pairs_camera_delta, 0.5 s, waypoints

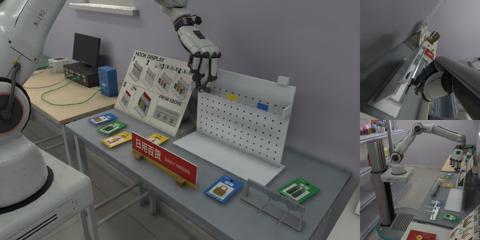R 72 -117 946, -8 93 37, 71 31 -63, 0, tips 21 55 176, 33 75 178, 8 77 178, -14 60 80, -31 60 73. Base. Camera 542, 1 -90 -43

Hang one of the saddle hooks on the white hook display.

position x=-1 y=+11 z=+5 rotation rx=+1.6 ry=+0.7 rz=-1.3 thumb thumb_x=+1 thumb_y=+11 thumb_z=-4 index index_x=-1 index_y=-6 index_z=-2 middle middle_x=+0 middle_y=-4 middle_z=-2 ring ring_x=+0 ring_y=+0 ring_z=+0 little little_x=+1 little_y=-1 little_z=+1
